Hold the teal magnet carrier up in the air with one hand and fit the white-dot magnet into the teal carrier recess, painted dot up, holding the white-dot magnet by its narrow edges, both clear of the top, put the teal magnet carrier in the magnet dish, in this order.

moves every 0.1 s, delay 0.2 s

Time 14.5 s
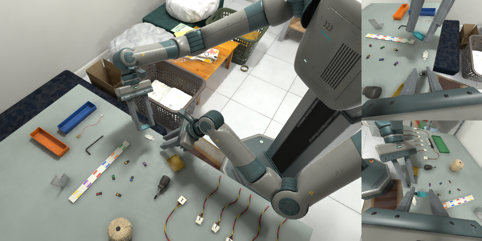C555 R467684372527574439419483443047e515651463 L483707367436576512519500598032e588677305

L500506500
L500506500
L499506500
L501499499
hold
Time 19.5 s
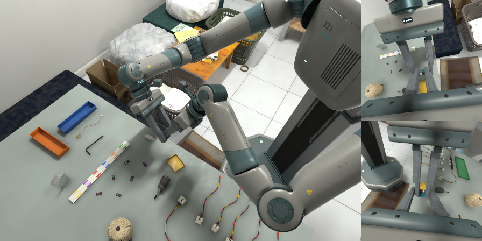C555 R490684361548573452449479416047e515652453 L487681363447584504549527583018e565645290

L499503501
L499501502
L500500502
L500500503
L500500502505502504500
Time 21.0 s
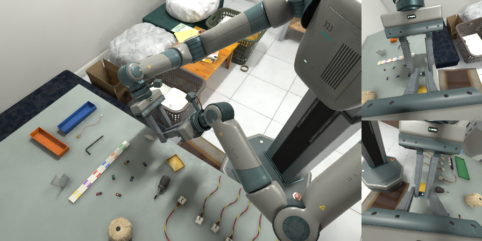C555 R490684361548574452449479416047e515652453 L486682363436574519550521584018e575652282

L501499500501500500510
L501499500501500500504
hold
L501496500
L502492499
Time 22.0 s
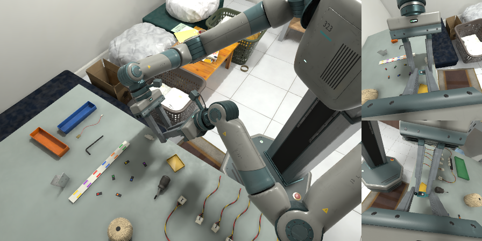C555 R490683361548573452450479416047e515652453 L491676360436574520550520584022e577650278

R505499494501510500500 L545479462499500500527e531490461
R507500491501515500500 L545483463
R508501488500519500500 L543486464
R508501487500521499500 L536490470
R508501487500522499500 L527493477
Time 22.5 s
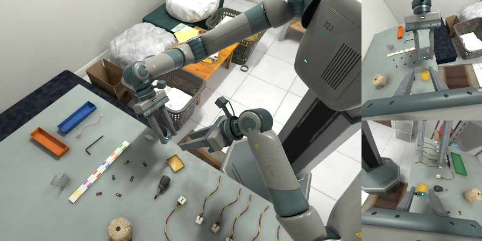C555 R492684357538574445434480427047e518656457 L511667343436574520550521584049e591646261

R508503488500522499500 L517496487
R508504489500523499500e518520507
R507505489500523498500e519521504
R507506489500522498500
R506508490500522499500
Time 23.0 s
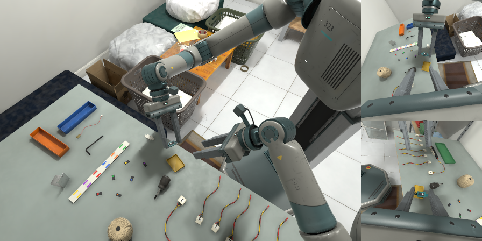C555 R495686353521574436415482451047e526664462 L517666339436574520550521584049e597643255

R506509491500522499500
R505510492500522499500
R505511493500522499500
R504512494500523499500
R503512495500523499500
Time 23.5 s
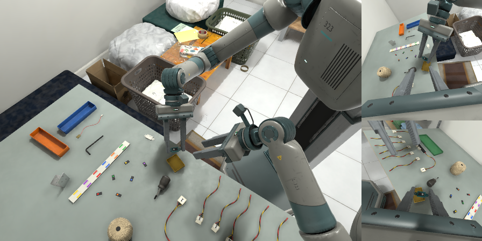C555 R497691348498574433402485485047e534672462 L517666338436574519550521584049e597643255

R502512496500523499500
R501513497500522499500
R501513498500521499500e527520484
R500512500500520499500
R500510500500517499500
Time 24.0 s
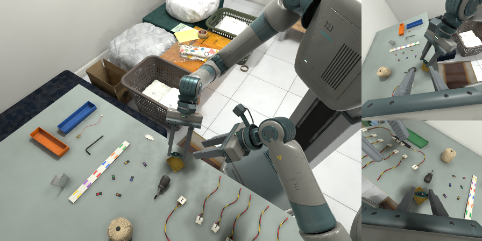C555 R497696347480575437402487516047e545681459 L517666338436574520550521584049e597643255

R500507501500514500500
R500504501500508500500
hold
hold
hold
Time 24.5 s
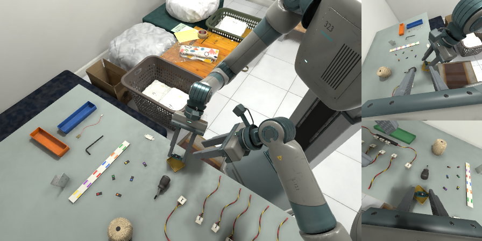C555 R497699347469575441407488534047e552686455 L517666338436574520550521584049e597643255

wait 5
R500500501 L500499501
hold
hold
hold
R498504498
R495508496
R495511495
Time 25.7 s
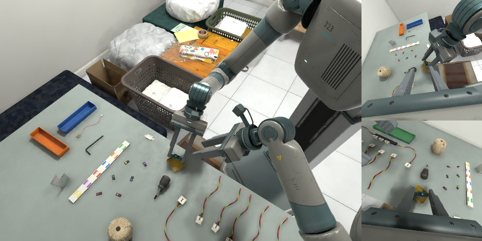C555 R496701346469575441407488533047e552686455 L517666338436574519550521584049e597643255

R496511496
R498511498
R500510500
R500508501
R501506501
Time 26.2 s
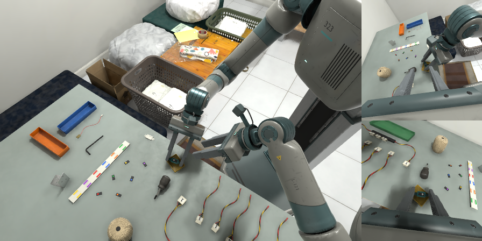C555 R495705345469575441407488533047e553686454 L517666338436574520550521584049e597643255

hold
R501501500 L501500501
hold
hold
hold
R500500501500500500509
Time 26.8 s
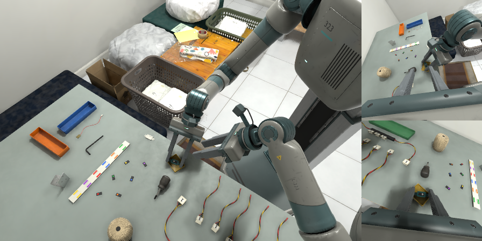C555 R495707345469575441407488534047e554687454 L517666339436574519550521584049e597643255

hold
R500500501501500500510
R501500501501500500503
hold
hold
hold
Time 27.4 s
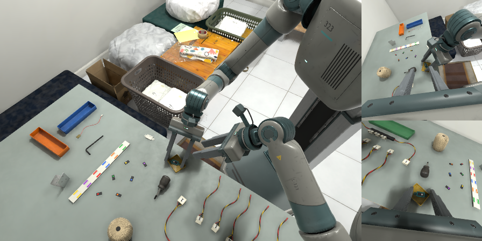C555 R495707345469575441407488533050e554686454 L517666339436574520550521584049e597643255

R500496500
R501489500
R501479501
R502469504
R504460510
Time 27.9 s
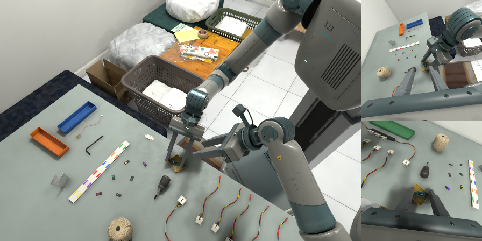C555 R495704345469575442407488533050e552686454 L517666339436574520550521584049e597643255

R506453516500500500535
R509452522
R511457525e489492510
R510467523
R508477518
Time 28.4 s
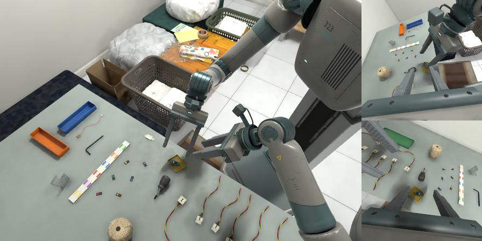C555 R497685352469575442407488534085e546682456 L517666339436574520550521584049e597643255

R505488511
R502495505
hold
hold
hold
